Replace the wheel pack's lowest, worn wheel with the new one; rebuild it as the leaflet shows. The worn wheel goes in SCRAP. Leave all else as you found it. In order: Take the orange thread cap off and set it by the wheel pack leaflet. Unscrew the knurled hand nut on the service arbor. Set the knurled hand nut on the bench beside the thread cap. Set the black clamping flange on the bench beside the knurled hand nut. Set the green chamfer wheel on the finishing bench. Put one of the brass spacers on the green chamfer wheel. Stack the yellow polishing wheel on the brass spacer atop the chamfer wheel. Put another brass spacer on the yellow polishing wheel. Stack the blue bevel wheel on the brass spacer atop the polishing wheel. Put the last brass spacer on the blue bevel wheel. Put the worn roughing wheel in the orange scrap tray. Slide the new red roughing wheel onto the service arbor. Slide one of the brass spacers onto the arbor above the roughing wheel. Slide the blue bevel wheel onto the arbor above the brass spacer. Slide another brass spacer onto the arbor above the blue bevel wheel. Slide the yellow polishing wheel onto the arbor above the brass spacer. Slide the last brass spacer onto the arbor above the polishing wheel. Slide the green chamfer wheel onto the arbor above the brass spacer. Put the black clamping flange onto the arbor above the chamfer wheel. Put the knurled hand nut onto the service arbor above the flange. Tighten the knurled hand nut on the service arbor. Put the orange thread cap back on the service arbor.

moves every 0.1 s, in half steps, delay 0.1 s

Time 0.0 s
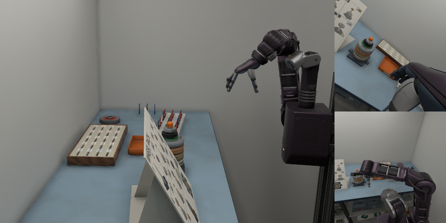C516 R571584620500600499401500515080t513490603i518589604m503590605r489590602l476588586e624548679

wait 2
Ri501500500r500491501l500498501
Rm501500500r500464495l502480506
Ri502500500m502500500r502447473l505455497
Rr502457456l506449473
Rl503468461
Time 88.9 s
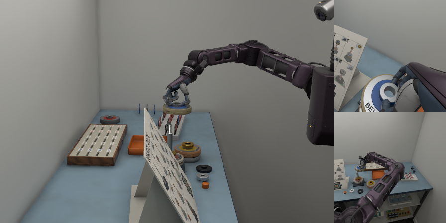C516 R514595605507588453401500486019t513517591i514560592m505538553r491535547l482535542e592555664

R554510592500524500500
R545530574501518498500
R534548551503512499500
R519552526503506499500
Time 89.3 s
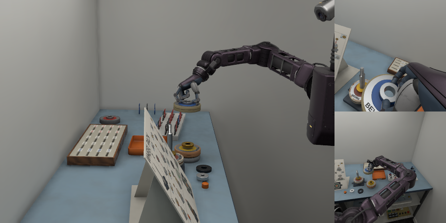C516 R523600620501588453400501499019t513517591i514560592m505538553r491535547l482535542e605560672

R507542510
R502520501
hold
Rt502513495r500501500
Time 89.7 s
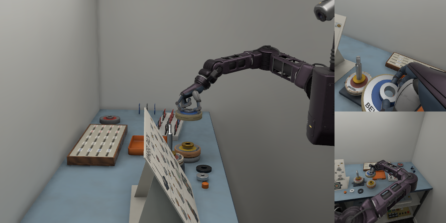C516 R523606621501588453400501500019t513517591i514560592m505538553r491535547l482535542e606562673

R504496497
hold
R502504496
R502516496e498500499
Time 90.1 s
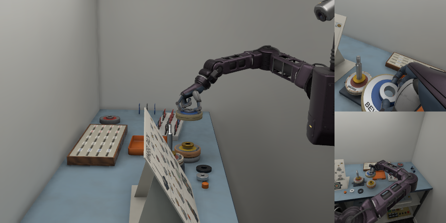C516 R524607621501588453400501500019t514517591i514560592m505538553r491536547l482535542e606562673

R502538496e497510501
R502562496e490516498
R502580496
R502588496
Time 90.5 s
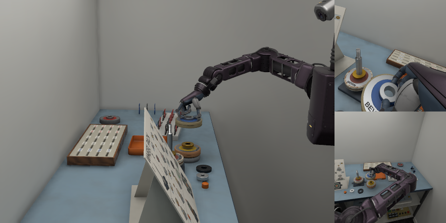C516 R523618621501588453400501500019t514517591i514560592m505538553r491536547l482535542e604565673

R502582496
R502574496
R502556496
R504536497
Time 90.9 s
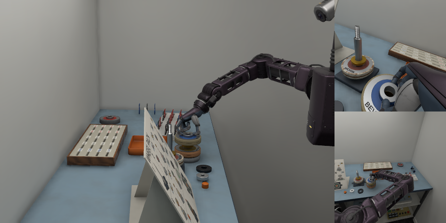C516 R523633621501588453400501500019t514517591i514560592m505538553r491536547l482535542e601571672

R504520497t501507498i501492497
R504508497t501500500i500499500
Rt500498500i500502500
R501496498t499495500i500504500
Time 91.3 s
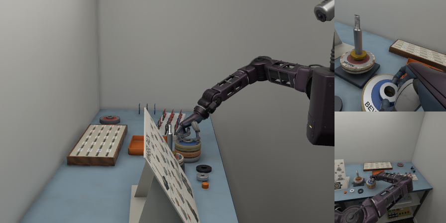C516 R523636621501588453400501500021t515516591i514561592m505538553r491536547l482535542e601572672

R501494498t499492500i499509499m500499502r500500501l500500501
Rt498493500m500500505r500497503l500498504
Rt498498499i499504499m500500505r500498505l500499503
Rt500501499m500500505r500499503l501499505
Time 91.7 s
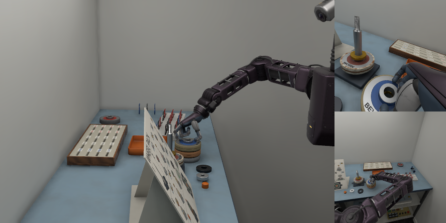C516 R523635621501588453400501500032t512509591i513569592m505537557r491534550l481533545e601572672

Rm500499504r500500502
R502498496m500499504r500500502l501499503
R502486496
R502470496r500500502l500500501
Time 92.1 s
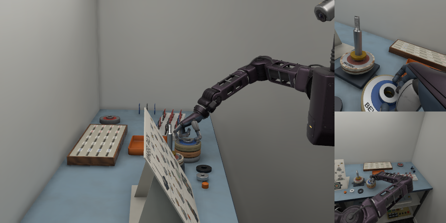C516 R523634621501588453400501500029t513511591i513569591m505536562r491534553l482533549e601572672

R503442499r500500502l500500501e512470503
R503418499
R500398496
R497390488500498500500t500499500r500500501
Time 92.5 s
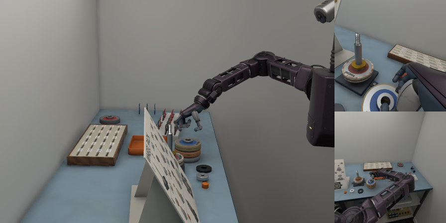C516 R523618621500588453400501500029t513511591i513569591m505536562r491534555l482533550e604566673

R486396469500494500500
R475408449500488500500t500498501i500501501
R460436426500482500500e440468463
R450460408500478500500t500498501i500502502e424476451
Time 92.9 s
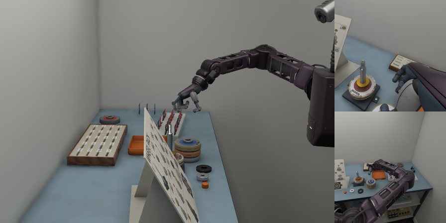C516 R519603613504588454400501494031t513509591i513570592m505536562r492534555l482533550e599559669

R446482398500476500500t501498502e415486441
R448496399500476500500t500498502i500502502
R453506412500478500500
R462518429499482502500t499499501
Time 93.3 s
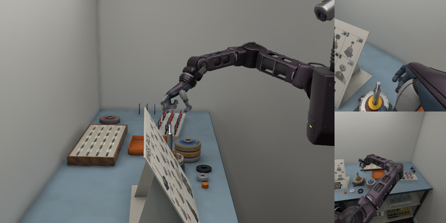C516 R509601594512588455403501478035t513507593i513572594m505536562r492534555l482533550e583558657

R477544454499490502500
R491568476
R498584490e489538495
R502588496500500500500e491540496
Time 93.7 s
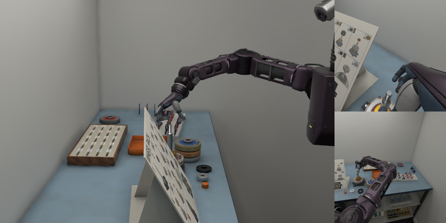C516 R506612589513588455404501473035t513506594i513572594m505536562r492534555l482533550e577565652

R501590498e493546497
R501588498e492546494
R502580496e492540494
R504566497
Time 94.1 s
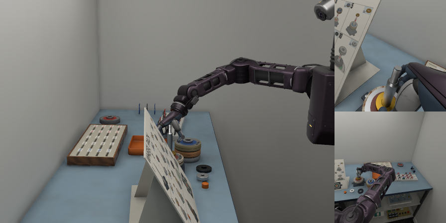C516 R506629589514588455404501473035t513506594i513572594m505536562r492534555l482533550e576573651

R504544497m500501500
R504528497t500503498i500495497
R502516496t500505497
Ri500496498
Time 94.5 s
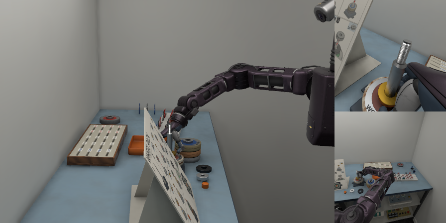C516 R506636589514588455404501473030t513510592i513568592m505537562r492534555l482533550e575577651

Rt500504498i500497499
Rt501505499i501495500
Rt501506500i501495500
Rt500502500i500499500
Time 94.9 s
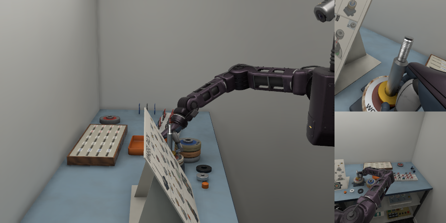C516 R506636589514588455404501473025t513513591i513565592m505537562r492534555l482533550e575578650

Rt500503500i500497499r500500499
Rt500505499i500494498m500500497r500500498l501500498
Rt500506499i501493498r500500497
hold
Ri501495499m500500497r500500498l501500498
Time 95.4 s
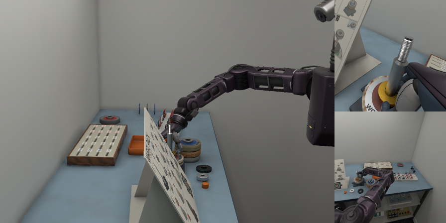C516 R506636588514588455404501473024t513514591i513565591m505537559r492533553l483533548e575577650

R501490498r500500498
R501476498t501505499m500500497r500500498l500500498
R501452498t501502499i500497499r500500498l500500498
R503428499m500500498r500501498
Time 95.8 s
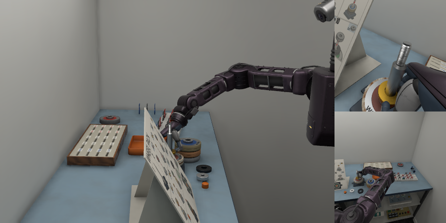C516 R506632589513588455404501473025t513514591i513565591m505537556r492533551l482533546e575575651

R504410497l500501499e509448509
R504400497t500503499i500496499e508446506
R504400497t500504499i501495499m500500499r500501499l500501499e509448504
R503400499t500505499i501494498e511456505
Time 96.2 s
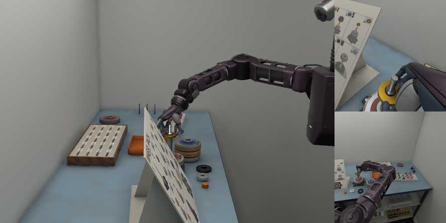C516 R506615589513588455404501473025t513514590i513565591m505537555r492534549l482534545e577566652

R508412511500502500500t500506499i501493498m500500499r500501498l500501499e517456510
R520434529500508500500t500507499i501492498l500501499
R536460556500514500500t500508499m500501499
R550480583500520500500r499501499
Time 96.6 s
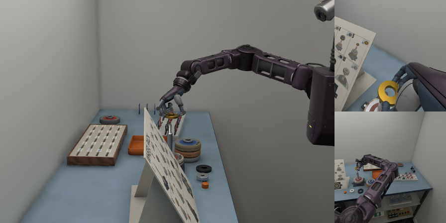C516 R509602594511588454403501478024t513514591i513564591m505538553r492535547l482535543e583558657

R557498600500524500500t501509498i501491498l500500499
R562512604500526500500
R557534595500524500500e585512555
R548562577501520498500
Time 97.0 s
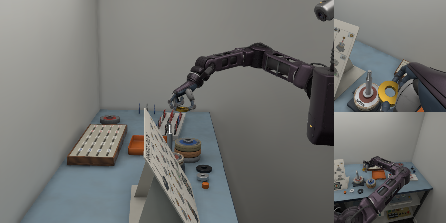C516 R519604613503588453400500494024t513514591i513564591m505538553r491536547l481535543e599559669

R531588552501514498500
R516604527
R507594508
R502572501
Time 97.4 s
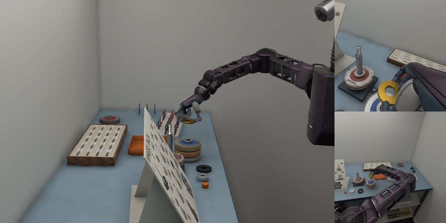C516 R524621621501588453400501500024t513514591i513564591m505538553r491536547l481535543e604566673

R501540498
hold
R502502496
hold
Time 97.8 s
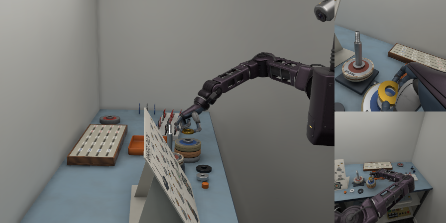C516 R523627621501588453400501500024t513514591i513564591m505538553r491536547l481535543e603569672

hold
R503506495
R503514495
R503526495
R502530496e491504496
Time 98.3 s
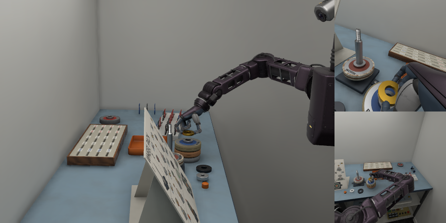C516 R524629620501588453400501500024t513514591i513564591m505538553r491536547l481535543e602570672

R502526496e493502497
R501518498t501507498i501493498e495502497
Rt500502500i500498500e498504499
R503504499t500499500i500501500
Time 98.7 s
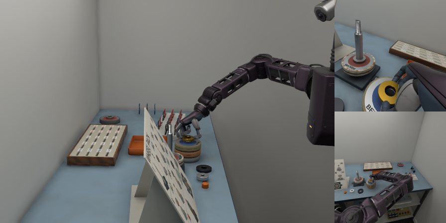C516 R524634620501588453400501500025t513514591i513565592m505538553r491536547l481535543e601570672

Rt498497500i500503500
Rt499495501i499504500
Rt499492504i499507504m500499504r500499504l500499503
Rt501495503i500505503m500498506r500499503
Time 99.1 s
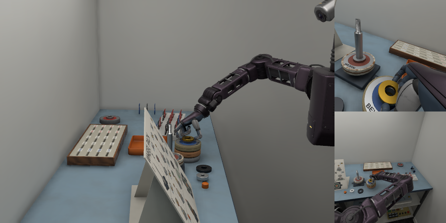C516 R524634621501588453400501500032t512509592i512570593m505538554r491536548l481535543e601570672

Rm500499506r500498506l501499505
Rm500500505r500500503l501500502
Rr500500503
R502492496m500500502l500500501
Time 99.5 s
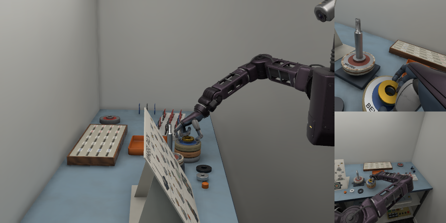C516 R524634621501588453400501500036t513506594i513573595m505537561r491535553l482534547e601570672

R501480498r500500502
R501454498m500500501
R501428498l500500501
R501404494l500500501
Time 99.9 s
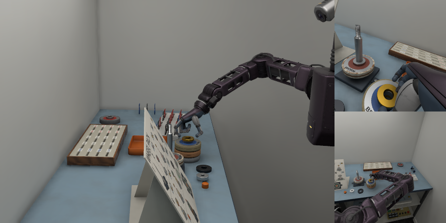C516 R524626621501588453400501500036t513506594i513573595m505537562r491535554l482534548e603568672

R499390488r500499501
R488392474500494500500t500502501i500497500l501499501
R475404453500488500500t500506500i500493499m500500499r500500499l501499500e472460480
R462428429500482500500t500502497i500498498m500499500r501500500l501500501e443460462
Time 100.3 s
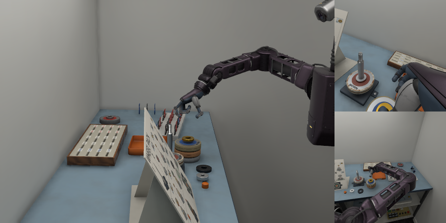C516 R522607617502588453400501497032t513508594i513570594m505537562r491534555l482533549e602561671

R451456411500478500500t500503500i500497500m500500499l501500500
R445478401500476500500t500498499i500500498m500500501r500500501l500500501
R444492399500476500500t500501499i500500499
R450506408500478500500t500505498i500496499m500500499r500500498l500500499
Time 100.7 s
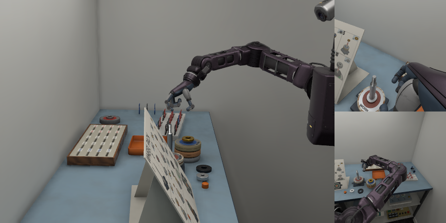C516 R512601599510588454402501482030t513510593i513568592m505537562r492534556l482533550e587558660

R460520424499482502500t500501499i500500499m501500500r500500499l501500500
R475542451499488502500t500507498i501493497m500500498r500500498l500500499
R488566474t500498499i500502499m500500501r500500501l500500501e479534484
R498584490e486534491
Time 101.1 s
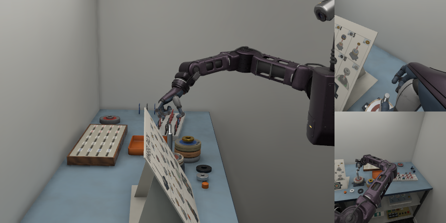C516 R506610589514588455404501473024t513514591i513565591m505537562r492534555l482533550e578563652

R502592496
R501592498
R501592498
R502586496
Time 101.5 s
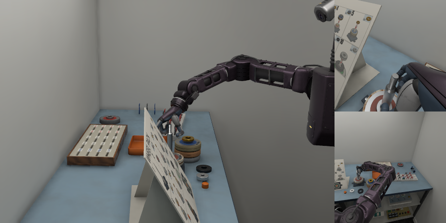C516 R506625589514588455404501473029t513511591i513568591m505537562r492534555l482533550e576571652

R504574497
R504556497
R502538496
R501522498t500505500i500495500
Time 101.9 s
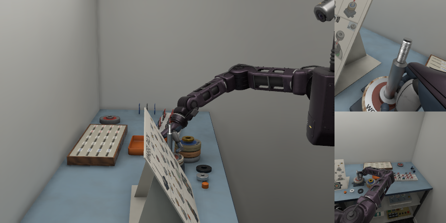C516 R506637589514588455404501473029t513511591i513568591m505537562r492534555l482533550e575579650

hold
R501504498t500505500i500495500
Rt500503500i501495500
Ri501495500
